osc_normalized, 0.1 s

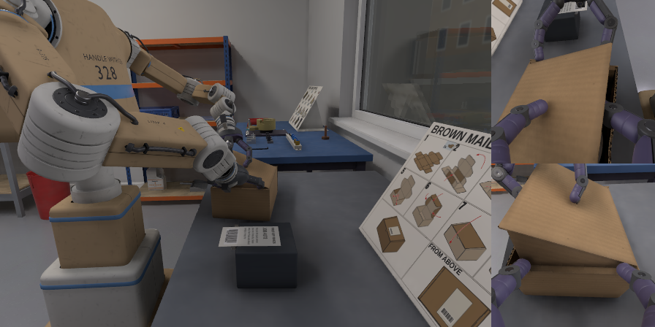R 396 -51 103, 20 83 -53, 97 -23 0, 95, tips 0 -55 146, 0 56 147. L 384 50 128, 13 -77 -63, -99 -4 -14, 46, tips 0 27 144, 0 -35 145. Base. Camera 397 -804 364, 3 97 -26, 100 -4 -3

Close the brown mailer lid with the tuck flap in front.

[-0.003, -0.003, 0.004, 0.000, 0.000, 0.000, -0.50, 0.000, 0.000, 0.000, 0.000, 0.000, 0.000, -0.001, -0.002, 0.001, -0.003, 0.006, 0.000, 0.56, 0.000, 0.000, 0.000, 0.000, -0.016, 0.006, 0.000, 0.000, 0.000]
